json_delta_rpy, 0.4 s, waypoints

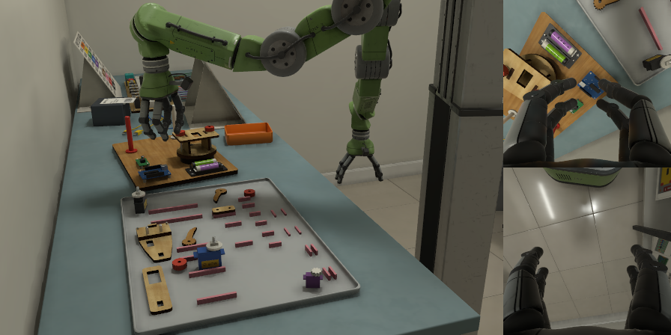R 70 -458 601, 0 0 -100, 99 13 0, 126, tips 18 -74 147, 18 74 147, -18 74 147, -18 -74 147. L 617 105 954, -2 -5 -100, 38 92 -5, 31, tips 18 24 146, 18 -24 146, -18 -23 147, -18 24 147. Base. Camera 314 1284 1314, 8 -93 -36, -100 -7 -3

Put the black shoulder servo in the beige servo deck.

{"right": {"position": {"x": 0.1, "y": -0.2, "z": -0.1}, "thumb": {"thumb_x": 0.0, "thumb_y": 0.1, "thumb_z": 0.0}, "index": {"index_x": 0.0, "index_y": -0.1, "index_z": 0.0}, "middle": {"middle_x": 0.0, "middle_y": -0.1, "middle_z": 0.0}, "ring": {"ring_x": 0.0, "ring_y": 0.1, "ring_z": 0.0}}, "left": {"position": {"x": 6.4, "y": 41.4, "z": 0.2}, "rotation": {"roll": 1.4, "pitch": 0.9, "yaw": 30.1}, "thumb": {"thumb_x": 0.0, "thumb_y": 0.1, "thumb_z": 0.0}, "index": {"index_x": 0.0, "index_y": 0.1, "index_z": 0.7}, "middle": {"middle_x": 0.0, "middle_y": -0.1, "middle_z": 0.2}, "ring": {"ring_x": 0.0, "ring_y": -0.4, "ring_z": 0.1}}}
